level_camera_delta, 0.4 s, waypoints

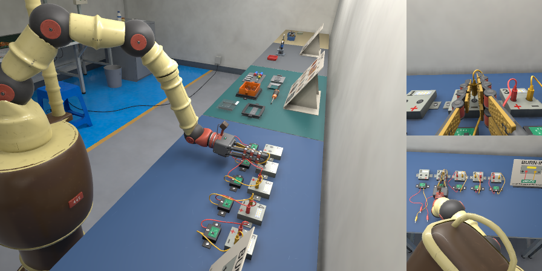R 244 572 846, 92 10 -38, -38 -2 -93, 11. Base. Camera 639, 2 50 87, 100 -5 0

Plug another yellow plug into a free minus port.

R500508500500500500489
